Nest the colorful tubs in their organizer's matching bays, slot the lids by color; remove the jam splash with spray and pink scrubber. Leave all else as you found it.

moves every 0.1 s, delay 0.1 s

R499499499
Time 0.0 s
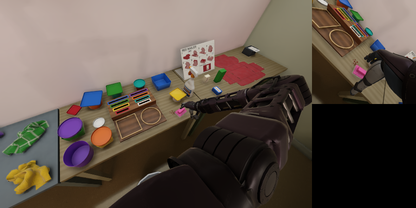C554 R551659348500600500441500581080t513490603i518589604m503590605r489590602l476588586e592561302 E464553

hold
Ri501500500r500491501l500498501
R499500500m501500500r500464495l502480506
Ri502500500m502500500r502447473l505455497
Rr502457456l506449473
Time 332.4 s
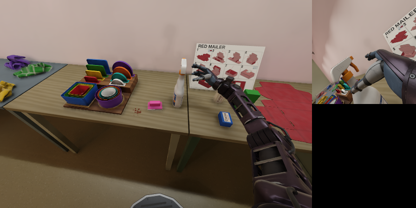C545 R551578382401501513512474596080t513492604i519596601m503598604r490556602l475572592e588586288 E494545

R494499500l501497500
R485499500501499501500e493507502
R477499500l501497499e489511503
R475499501e488512502
R475499501l501497499e488510503
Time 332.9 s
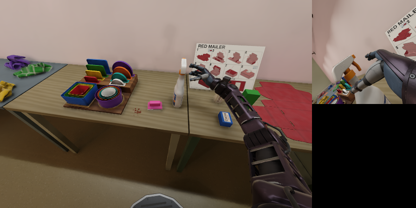C545 R546578382401500512512474596080t513492604i519596601m503598604r490556602l476566592e586588289 E494545

R476499501e489509503
R478500501e489508503
R481500501e492506503
R487499501e495503502
Re498501501
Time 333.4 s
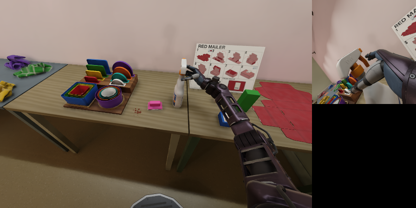C545 R536578383401500512512474596080t513492604i519596601m503598604r490556602l477563591e581592290 E494545

hold
R499499499
hold
Rt502506500r500494500l500494500
Rt503516501r500486494l500487499
Rt504527501r500486494l500486498
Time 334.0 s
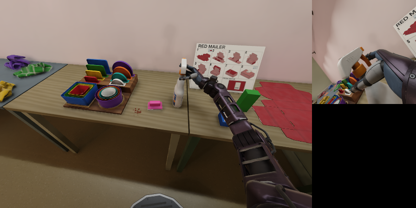C545 R534578384401500512512474596080t514496605i519596601m503598604r490553602l477560592e580592291 E494545

Rt503529500r501487493l502487497
Rt502524499r502488492l504488496
Rt502527496r502488492l505489495
Rt501530493l504490494
Rt500530493l504490493
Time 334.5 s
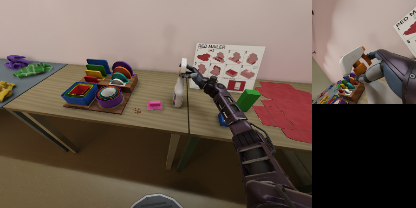C545 R534578384401500512512473596067t517517607i519596601m503598604r489543597l481541587e580592291 E494545

Rt499531492
Rt498530492
hold
hold
R499490499498500500500
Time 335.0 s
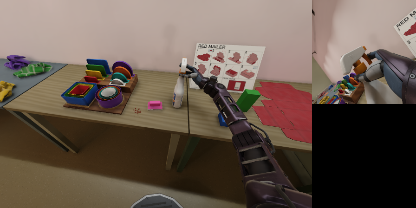C545 R534578384401500512511472595067t517518607i518597601m503598604r490543596l482539586e580592291 E494545

R499480498
R496474493497498501500
R493476485495495500500t496528492i501497502
R488483476492491500500i502495502
R484491469489489500500i502493503
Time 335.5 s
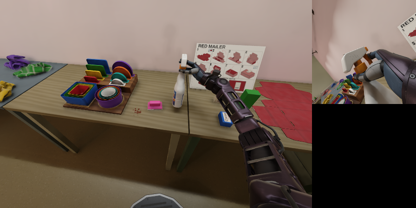C546 R532570380400500507507477597067t518519607i518598600m503598604r490542596l482537584e584589290 E494545

R481496463487487500500i503495502
R479498461486486500500t497530492i502498501r502490494
R479498460486485499500i501501499l504494495
R479498460486485498500
R478499459486485497500e515483492
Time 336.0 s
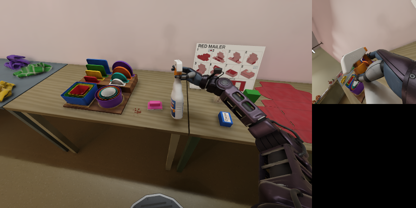C545 R523569362401500485485498599068t516517607i520597601m503598604r489541596l481537585e593584284 E494545

R478500458485486497500i498499500
R478503458485486496500i498500500
R478507458485486495500i497502499
R477511458486487494500i499503498
R477515458487487494500i500501499
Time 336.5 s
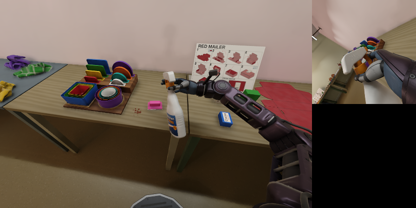C545 R513572341407499463463522590067t516518607i517599600m503598604r489542596l480537585e598578281 E494545

R478520460487488493500t497528493i503500500
R479524462487488493500
R482525466489490493500
R484525469491491493500
R488519476493493494500
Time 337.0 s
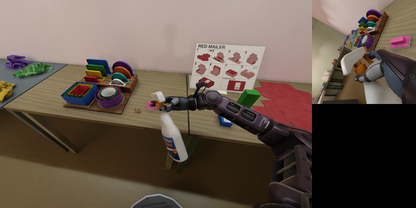C545 R503583323416499446451541577068t515517607i519598600m503598604r489542596l480538585e599579280 E494545

R491513483494495496500e499498502
R495506491496498497500i498497501
Ri498498501
R499499499i497500500
Ri498502499
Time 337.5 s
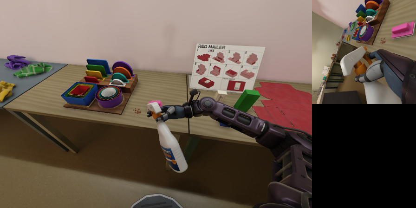C545 R500589317419500442448547572068t515517607i518596601m503598604r489542597l480538586e599579280 E494545

R499498499498500498500i499502499
R499498499497500498500i501502499
hold
hold
R500499499498500498500i500487506m500488503
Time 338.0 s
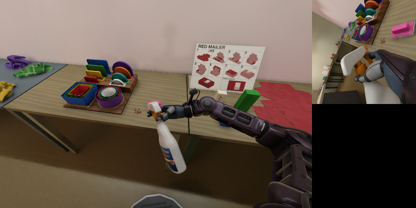C545 R500589317419499442448548571069t515517607i518599600m503598604r489543597l480539586e598579281 E494545

Rm500484503
Ri501484506m500484503
Ri502484505m499484501
Ri503484505m500484500
Rt501532493i504483504m500484499
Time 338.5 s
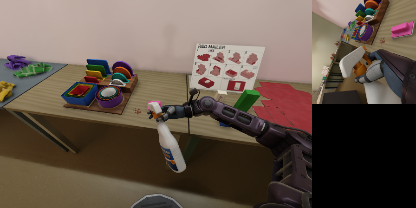C545 R500589317419500442449548571055t513514607i520589604m503576607r489542596l480539586e598579281 E494545

Rt502533492i504483503m501484497r503490494
Rt503534492i502483503m501485496
Ri499484502m501485495r503491494l504492494
Rt504536492i496484501m500486494
Rt505536492i495485501m500486494
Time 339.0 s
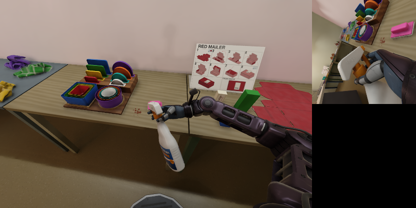C545 R500589317419500442449548571043t512512607i525577607m504558604r488541596l481538585e599579281 E494545

hold
hold
Rm501487493
Rm501487493
hold
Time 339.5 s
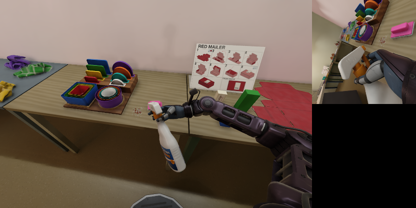C545 R500589317419500442449548571039t513512607i522574607m504552602r488540595l481537584e598579281 E494545

Ri499490501m500490495 B500499500
B497490500
B493477500
B490467499
B490467499
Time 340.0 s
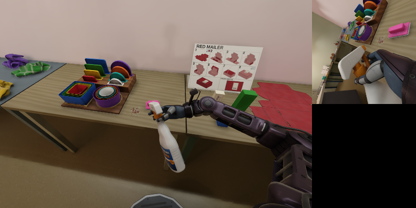C545 R501589317419500442449548571039t513512607i522575608m503551602r488540595l481537584e598579280 E494545

R500498499 B493477499
hold
hold
hold
hold
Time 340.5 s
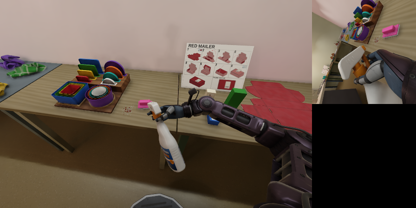C545 R500589317419500442449548571039t513511607i521575608m503551602r488540595l481537584e599579281 E494545

hold
hold
hold
hold
hold
